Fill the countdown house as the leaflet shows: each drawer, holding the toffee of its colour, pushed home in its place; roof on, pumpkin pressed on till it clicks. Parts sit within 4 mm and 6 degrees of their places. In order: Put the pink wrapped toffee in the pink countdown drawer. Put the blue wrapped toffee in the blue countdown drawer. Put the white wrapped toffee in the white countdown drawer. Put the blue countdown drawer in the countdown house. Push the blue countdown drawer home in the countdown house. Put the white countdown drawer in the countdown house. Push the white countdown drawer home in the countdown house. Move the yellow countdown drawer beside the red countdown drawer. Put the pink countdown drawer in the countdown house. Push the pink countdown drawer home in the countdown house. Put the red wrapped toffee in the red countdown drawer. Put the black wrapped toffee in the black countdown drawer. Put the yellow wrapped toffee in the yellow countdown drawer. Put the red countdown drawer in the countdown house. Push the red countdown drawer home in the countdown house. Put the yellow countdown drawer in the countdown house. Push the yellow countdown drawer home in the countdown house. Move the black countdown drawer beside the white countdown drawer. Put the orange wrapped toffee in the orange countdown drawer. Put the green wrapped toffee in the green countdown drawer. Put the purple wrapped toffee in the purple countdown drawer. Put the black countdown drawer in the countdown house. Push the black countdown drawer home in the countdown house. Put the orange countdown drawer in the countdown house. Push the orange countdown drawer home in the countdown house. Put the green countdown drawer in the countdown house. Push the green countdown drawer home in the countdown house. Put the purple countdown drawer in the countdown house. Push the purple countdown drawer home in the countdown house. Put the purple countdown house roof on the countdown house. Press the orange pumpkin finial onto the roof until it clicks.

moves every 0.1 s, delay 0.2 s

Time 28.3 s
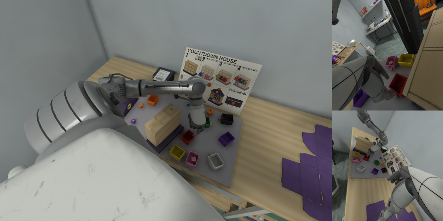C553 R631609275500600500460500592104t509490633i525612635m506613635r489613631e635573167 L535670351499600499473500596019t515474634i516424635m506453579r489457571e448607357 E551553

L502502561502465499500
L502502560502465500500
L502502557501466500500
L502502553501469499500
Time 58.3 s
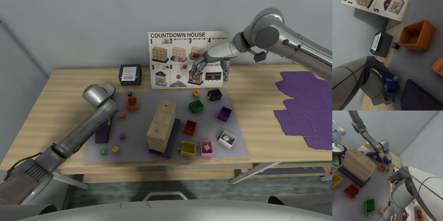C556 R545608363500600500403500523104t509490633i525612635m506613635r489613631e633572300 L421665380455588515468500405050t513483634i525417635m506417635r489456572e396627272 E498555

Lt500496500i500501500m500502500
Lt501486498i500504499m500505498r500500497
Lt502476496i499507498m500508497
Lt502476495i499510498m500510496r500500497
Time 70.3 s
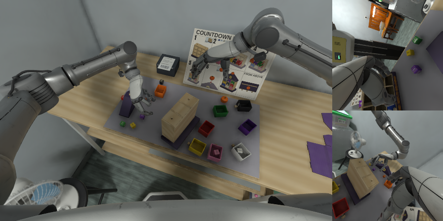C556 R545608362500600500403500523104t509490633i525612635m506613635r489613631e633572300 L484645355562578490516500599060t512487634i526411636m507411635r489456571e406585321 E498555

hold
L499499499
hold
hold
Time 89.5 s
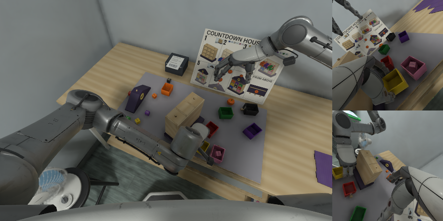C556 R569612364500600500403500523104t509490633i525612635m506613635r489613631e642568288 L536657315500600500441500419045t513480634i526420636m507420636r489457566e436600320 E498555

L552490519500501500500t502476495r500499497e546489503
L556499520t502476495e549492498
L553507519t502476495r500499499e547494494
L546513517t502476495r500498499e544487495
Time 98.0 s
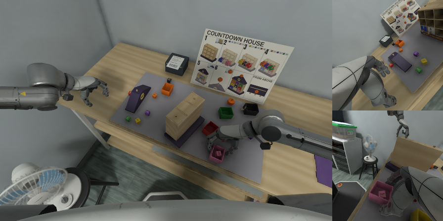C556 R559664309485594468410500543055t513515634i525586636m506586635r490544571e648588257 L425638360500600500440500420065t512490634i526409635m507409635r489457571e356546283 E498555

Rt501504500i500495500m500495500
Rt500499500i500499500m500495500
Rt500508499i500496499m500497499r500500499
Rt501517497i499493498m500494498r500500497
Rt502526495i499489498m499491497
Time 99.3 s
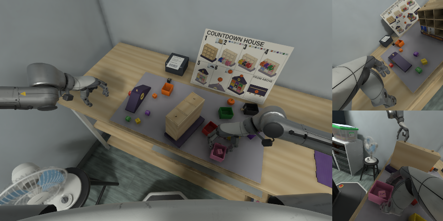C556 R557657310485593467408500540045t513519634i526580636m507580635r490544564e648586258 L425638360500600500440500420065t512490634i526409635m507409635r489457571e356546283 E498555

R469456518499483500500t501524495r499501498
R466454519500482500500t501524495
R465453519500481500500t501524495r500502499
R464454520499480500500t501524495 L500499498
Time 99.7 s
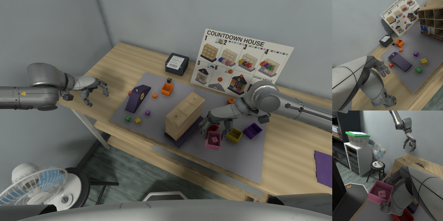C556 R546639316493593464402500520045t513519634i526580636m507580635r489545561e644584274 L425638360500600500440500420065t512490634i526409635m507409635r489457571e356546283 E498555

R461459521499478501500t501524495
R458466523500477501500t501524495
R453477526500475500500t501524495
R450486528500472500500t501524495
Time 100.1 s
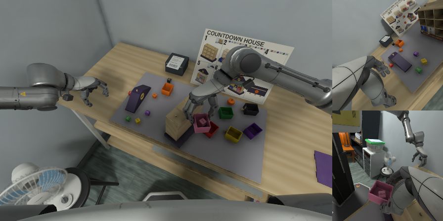C556 R531621326504593463401500488045t513519634i526580636m507580635r489547560e629583300 L425638360500600500440500420065t512490634i526409635m507409635r489457571e356546282 E498555

R448494528500471500500t501524495
R449501527501472500500t501524495
R453510524502474500500t501524495
R459520521502477500500t501524495
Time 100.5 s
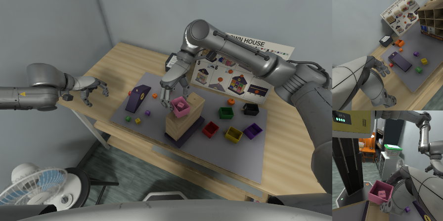C556 R509616339519593467415499448045t513519634i526580636m507580635r489547560e598581324 L425638360500600500440500420065t512490634i526409635m507409635r489457571e356546282 E498555

R471534516501484500500t501524495
R483546510501490500500t501524495
R494554504502494500500t501524495
R499556501t501524495e482520491
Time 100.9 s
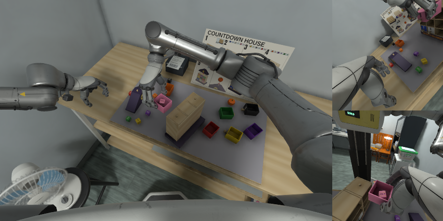C556 R494628348528592474434499425045t513519634i526580636m507580635r489547560e568580333 L425638360500600500440500420065t512490634i526409635m507409635r489457571e357546282 E498555

R503550498501500500500t501524495e488518491
R506542495500500499500t501524495e490516492
R507529493499500497500t501524495e490507497
R507517494497500494500t501524495e487497501
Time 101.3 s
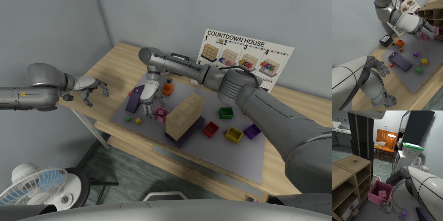C556 R493650348530592475438499422045t513519634i526580636m507580635r489547560e558589330 L425638360500600500440500420065t512490634i526409635m507409635r489457571e357546282 E498555

R504508496497500495500t501524495e484496502
R502503498497500497500t501524495e486498500
R502501499499500498500t501524495
Rt501524495
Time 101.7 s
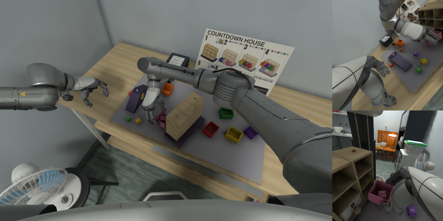C556 R495657346536588471438500422045t513519634i526580636m507580635r489547560e554590329 L425638360500600500440500420065t512490634i526409635m507409635r489457571e357546282 E498555

Rt501524495
R501499499500500500500t501524495
R501499499t501524495
Rt501524495
Rt501524495
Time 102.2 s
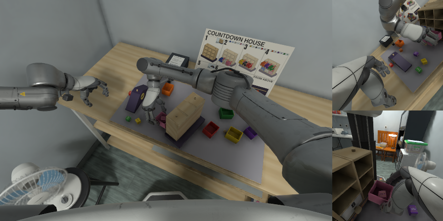C556 R495657346538588470438500422045t513519634i526580636m507580635r489547560e552589329 L425638360500600500440500420065t512490634i526409635m507409635r489457571e357546282 E498555

Rt501524495
R502499498t501524495
R502498498t501524495
R502498498t501524495
Rt501524495
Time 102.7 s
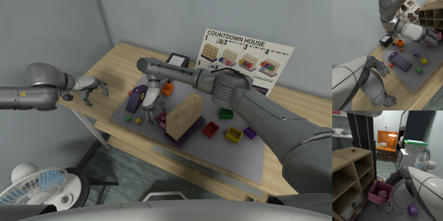C556 R495657346538588470438500422045t513519634i526580636m507580635r489547560e552589329 L425638360500600500440500420065t512490634i526409635m507409635r489457571e357546282 E498555

Rt501524495
Rt501524495
R502499498499500499500t501524495
R504500496t501524495e495497501
R505500495499500499500t501524495e499495502
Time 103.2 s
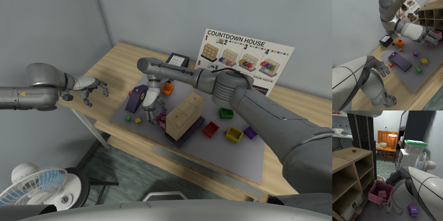C556 R496657346538587470438500422045t513519634i526580636m507580635r489547560e553589329 L425638360500600500440500420065t512490634i526409635m507409635r489457571e357546282 E498555

R506499494t501524495e502495503
R504501495t501524495e501498501
R502503496t501524495e497501499
R501503496500500501500t501524495e498502499
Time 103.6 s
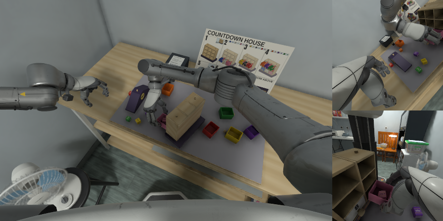C556 R497658344539586469438500422045t513519634i526580636m507580635r489547560e554588330 L425638360500600500440500420065t512490634i526409635m507409635r489457571e357546282 E498555

R503500496501501502500t501524495
R505497495502501503500t501524495
R507496495503502504500t501524495
R508496494504503505500t501524495
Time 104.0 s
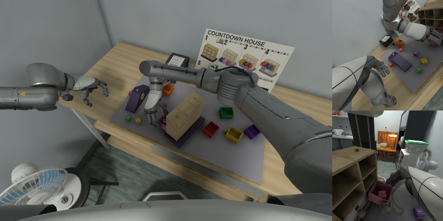C556 R498658343538587469438500422045t513519634i526580635m507580635r489547560e556588330 L425638360500600500440500420065t512490634i526409635m507409635r489457571e357546282 E498555

R509495495504504505500t501524495i498489498
R510495495503505504500t501524495
R510497495503504504500t501524495
R507497496502503503500t501524495
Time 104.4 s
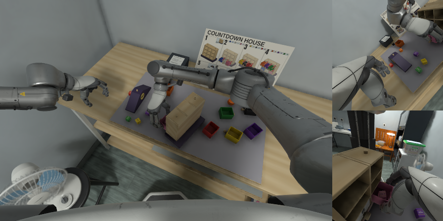C556 R500657341530591473434500425045t513519634i525580636m507580635r489547560e567588330 L425637360500600500440500420065t512490634i526409635m507409635r489457571e357546282 E498555

R504498497t501524495
Rt501524495
Rt501524495
Rt501524495
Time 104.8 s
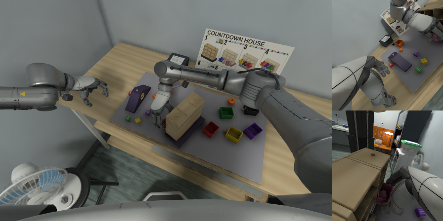C556 R502656340527593474431500427045t513519634i525580636m507580635r489547560e574589328 L425638360500600500440500420065t512490634i526409635m507409635r489457571e356546282 E498555

Rt500512498i500494499m500494498
Rt500499500i500499500m500499500
R502500498i500501500m500501500
hold
R501500499t500501500i500502500m500501500
R500499500t500499500m500501500
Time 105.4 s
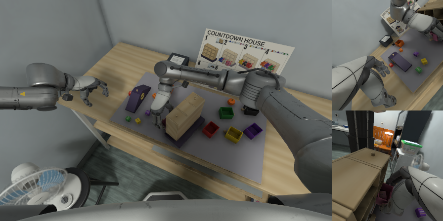C556 R503656340527593474431500427048t513517634i525580636m507580636r489547560e575589328 L425638360500600500440500420065t512490634i526409635m507409635r489457571e357546282 E498555

R496498503t499496500i500505500m500506500
R490498507499499499500t499494500i500507500m500508500r500498505
R484497513498497497500t499496500m500506500r500499505
R479496520498496497500t500499500r500499506
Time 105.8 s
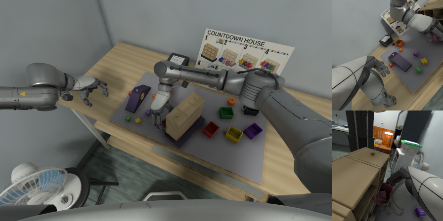C556 R502656341527593474431500427051t513516634i525583636m507583636r489547560e573589329 L425638360500600500440500420065t512490634i526409635m507409635r489457571e356546282 E498555

R482496523498497497500t500501500r500499506
R494497521499498497500
R506498516r500498504
R516498508
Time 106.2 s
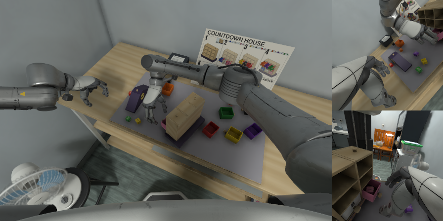C556 R494655349532591472434499425061t512512634i525589636m507589636r489545567e555586331 L425638360500600500440500420065t512490634i526409635m507409635r489457571e357546282 E498555

R519498500
R516499493500499500500e514499501
R512500489
R511499489
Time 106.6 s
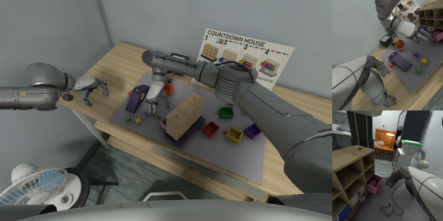C556 R498655354533590472435500424060t512513634i525589636m507589636r489543571e555585331 L425638360500600500440500420065t512490634i526409635m507409635r489457571e357546282 E498555

R512499489
R514499487
R514499487
R512499490
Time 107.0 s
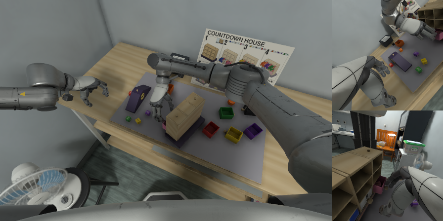C556 R503655350533590472436500423060t512513634i525589636m507589636r489543571e564586331 L425638360500600500440500420065t512490634i526409635m507409635r489457571e357546282 E498555

R508499493
R504499495
R503499497
hold
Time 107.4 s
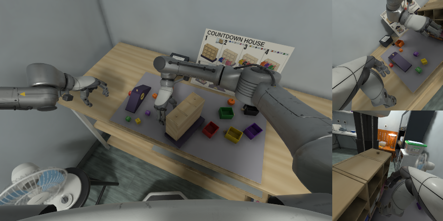C556 R508655345533590472436500423060t512513634i525589636m507589636r489543571e571587330 L425638360500600500440500420065t512490634i526409635m507409635r489457571e356546282 E498555

hold
Ri501500500
hold
Ri502500500 Li499499500m500501500
Lt499505500i497493501m499513495
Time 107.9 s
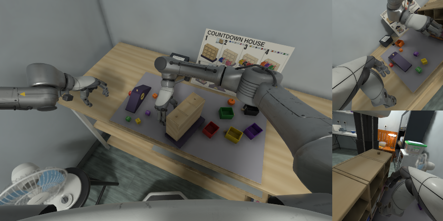C556 R509655345533590472435500424060t512513634i525589636m507589636r489543571e572587330 L425638360500600500440500420065t512490634i526409635m507409635r489457571e357546282 E498555

Lt498512501i494486501m498532480
Lt497517499i493483499m499539460
Lt498515499i493487498m501531456
Lm502514469
Ri501500499
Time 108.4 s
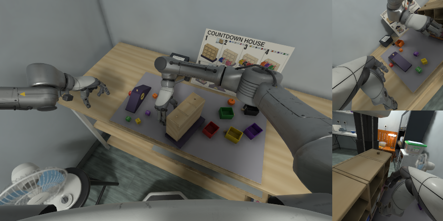C556 R509655345533590472435500424060t512513634i526589636m507589636r489543571e572587330 L425638360500600500440500420068t510501635i520395636m505440615r489457571e357546282 E498555

Lm500501494
Lm500499495
Lt500497500i500505501
R498499501i500500501 L503500501t501493501i500508501
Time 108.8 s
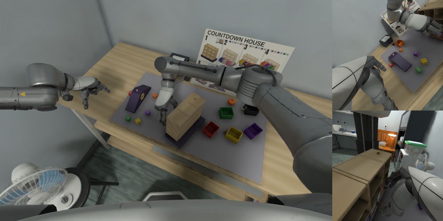C556 R509655345533590472435500424060t512513634i526588635m507589636r489543571e572587330 L425638360500600500440500420073t509510633i516388634m507454584r489457571e357546282 E498555

R495499505 L505501503500499500500t502491501i500511501
R496496513501503501500 L507502507500498500500t502490500i500510500
R501492521503507503500i499500500 L510504510500498500500t502490500i500511500
R515488529506513505500 L513505512500497500500t502490500i500511500
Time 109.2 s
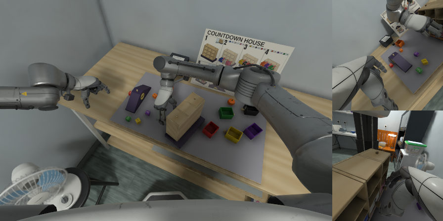C556 R507655346533590472436500424060t512513634i526589635m507589636r489543571e569587330 L426638361500600500441500419063t510503634i516396636m507453580r489457571e357547283 E498555

R531484533508518507500e540488499 L514505513501497501500t502490500i500511500
R541482536510522508500 L514505513501497501500t502489500i500511500
R545481537511523508500 L514505513500497500500t502490500i500511500
R545481536512524507500 L513505514500497500500t502490500i500511500
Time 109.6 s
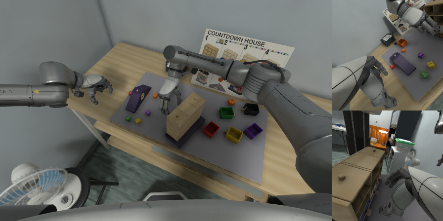C556 R513651358522594474423501437060t512513634i525589635m507589636r489543571e579583330 L431641366500600500444500417044t512491634i516410636m507453580r489457571e361551288 E498555

R543482536512524506500 L512505514501497500500t501492500i500505500
R542483534512522504500e538489485 L512505513501496500500t501493500i500504500
R539484531512521503500 L512505513501496500500t499500500i500506499
R528488523509516502500 L512505513501497500500i500501500
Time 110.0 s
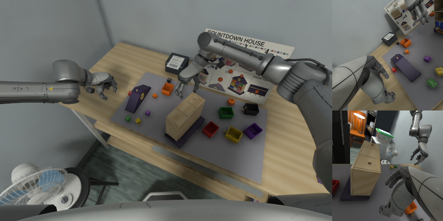C556 R531643375505599486405500469060t512513634i525589635m507589636r489543571e601579324 L435643373500600500448500415025t514479634i516423636m507453580r489457571e364556294 E498555

R518492514506510501500 L512506513500497500500t500499500i499500500
R509496507503505500500 L512506514500497501500i500501500
R504498502502502500500 L512506514501497501500t501490498i501510498m500500498r500499499e516509516
R501499500 L512505514501497500500t500498500i500499500m500500501r500500501
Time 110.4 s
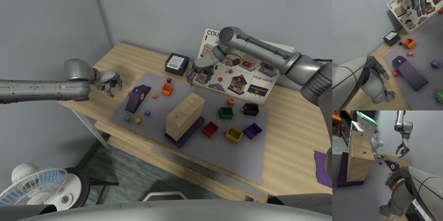C556 R543638387500600499400500492060t512513634i525589635m507589636r489543571e612575318 L440646379500600500452500412024t514478634i516425635m507453580r489457571e369561300 E498555

L513505513500497500500i500497500m500500501r500500501
L513505513500497500500i499494501r500500501
L512505513501496500500
L511506512501497500500
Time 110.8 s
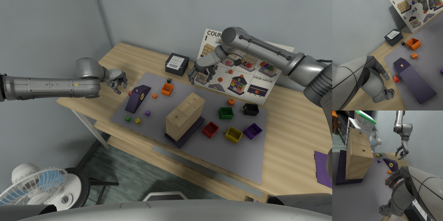C556 R544638388500600500400500494060t512513634i525589635m507589636r489543571e613575318 L446650386500600499456499410018t515473634i517426635m507453580r489457571e375565306 E498555

L509506511501498500500
L506505507501498500500
L504504503
L502502501
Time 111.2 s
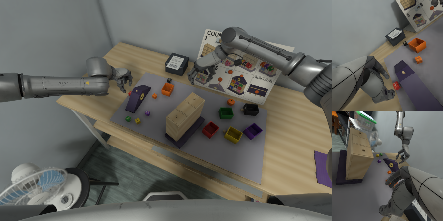C556 R544638388500600500400500494060t512513634i525589635m507589636r489543571e613575318 L451653391500600500460500408020t514475634i516424635m507453580r489456571e381569310 E498555

hold
hold
L500499499
hold
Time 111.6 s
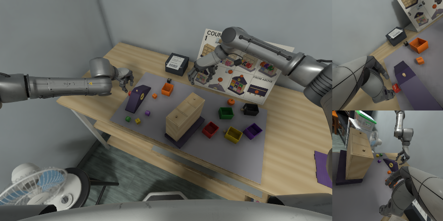C556 R544638388500600500400500494060t512513634i525589635m507589636r489543571e613575318 L452654393500600500461500408020t514475634i516424635m507453580r489456571e383571311 E498555

R499499499
R498499499
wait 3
L500505499
L500513499500501500500
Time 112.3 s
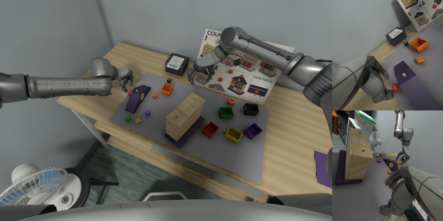C556 R544638388500600500400500494060t512513634i525589635m507589636r489543571e613575318 L452654393500600500461500408020t514475634i516424635m507453580r489456571e383571311 E498555

L500520498500502500500
L500522499t500498500i500502500
L500518499t501495500i500505500
L500511499i500505500
